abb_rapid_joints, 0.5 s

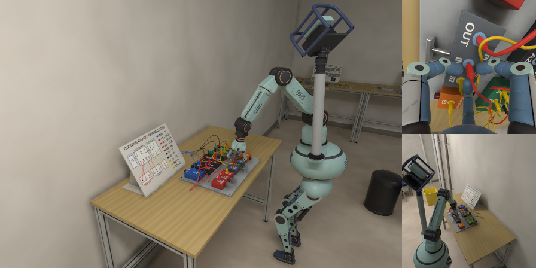R joints -49 35 107 -22 32 76, 338 362 889, 13 -2 -99, 98 -15 13, 23, tips 0 -19 132, 18 11 132, -17 8 131. Torso joints 290. Base. Camera -214 1653 1661, 49 -78 -39, -85 -53 0
MoveAbsJ [-48.6,34.8,106.5,-22.5,32.1,76.1], vmax, fine, tool0;
g_MoveTo 23.2;
Set_thumb [0.0,-19.3,132.3];
Set_index [17.8,10.6,131.9];
Set_middle [-16.9,8.0,131.4];
Set_torso [290.3];
Set_base [0.0,0.0,0.0];

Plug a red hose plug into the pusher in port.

MoveAbsJ [-45.5,36.2,102.4,-8.6,36.7,60.5], vmax, fine, tool0;
g_MoveTo 27.0;
Set_thumb [0.0,-19.2,132.2];
Set_index [18.7,9.7,134.6];
Set_middle [-19.5,14.2,134.5];
Set_base [0.1,0.0,0.0];
